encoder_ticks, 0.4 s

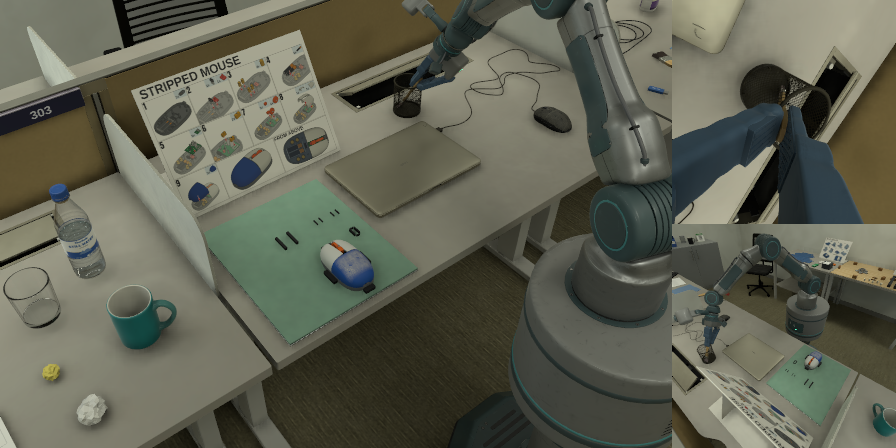R joints 19 46 83 39 30 25, 760 -176 96, 51 15 -85, 82 23 53, 4. Torso joints 84. Base. Camera -306 831 981, 60 -41 -69, -59 -81 -3
2269,2571,2990,2486,2384,2328,4,84,0,0,2048

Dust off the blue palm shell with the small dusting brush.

2271,2561,2997,2483,2389,2330,0,84,0,0,2048
